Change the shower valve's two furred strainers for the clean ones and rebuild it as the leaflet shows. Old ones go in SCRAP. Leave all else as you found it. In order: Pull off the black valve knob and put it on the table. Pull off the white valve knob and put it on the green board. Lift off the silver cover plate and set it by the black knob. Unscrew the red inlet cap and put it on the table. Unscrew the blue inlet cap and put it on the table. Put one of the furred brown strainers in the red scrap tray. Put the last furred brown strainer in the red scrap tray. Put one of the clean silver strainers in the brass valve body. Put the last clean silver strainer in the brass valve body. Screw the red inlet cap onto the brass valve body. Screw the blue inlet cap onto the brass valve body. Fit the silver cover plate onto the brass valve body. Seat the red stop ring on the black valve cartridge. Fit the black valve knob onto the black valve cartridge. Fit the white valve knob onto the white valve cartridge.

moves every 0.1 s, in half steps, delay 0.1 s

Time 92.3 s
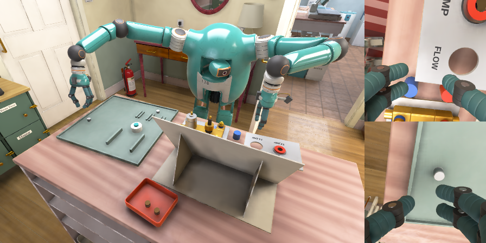C537 R379630453496594465599500487023t500480645i512520647m488519647e416563538 L580622410500600500472500404036t500527645i512474646m488474647e647559444

hold
R502502498506490501500
R505504495512478500500
R508508489518464500500
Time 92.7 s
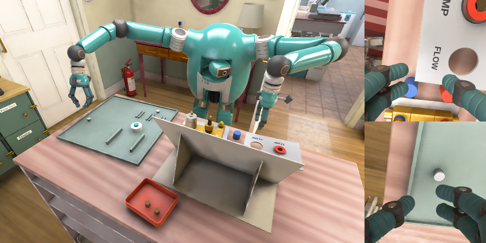C537 R379630453497594467600500490023t500480645i512520647m488519647e416563537 L580622410500600500472500404036t500527645i512474646m488474647e647559444

R510510485524452501500
R512512483527442506500
R514512484529440508500
R514510486527448510500
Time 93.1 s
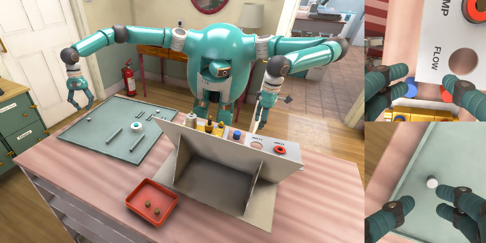C537 R381633451504599484597501525023t500480645i512520647m488519647e418567524 L580622410500600500472500404036t500527645i512474646m488474647e647559444

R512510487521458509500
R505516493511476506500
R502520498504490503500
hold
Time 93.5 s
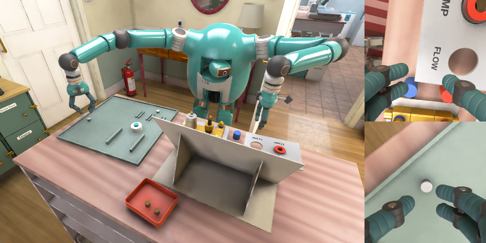C537 R384636448500600500584500554023t500480645i512519647m488519647e422571512 L580622410500600500472500404036t500527645i512474646m488474647e647559444

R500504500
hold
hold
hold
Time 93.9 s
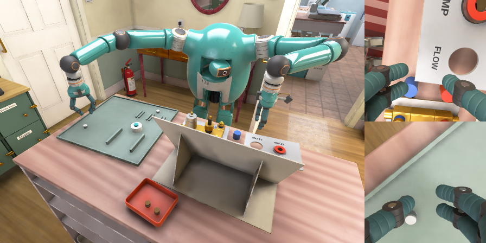C537 R384637449500600500584500554023t500480645i512520647m488519647e422571512 L580622410500600500472500404036t500527645i512474646m488474647e647559444

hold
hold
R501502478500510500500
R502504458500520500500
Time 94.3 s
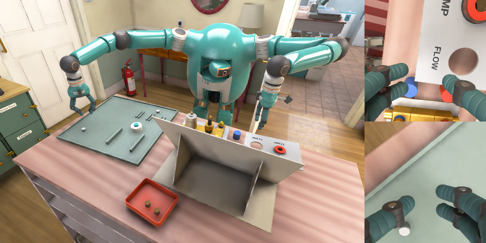C537 R384637449500600500584500554023t500480645i512520647m488519647e422571512 L580622410500600500472500404036t500527645i512474646m488474647e647559444

R504506456500522500500
R503504464500518502500
R500502468500516502500
R502502472500514500500
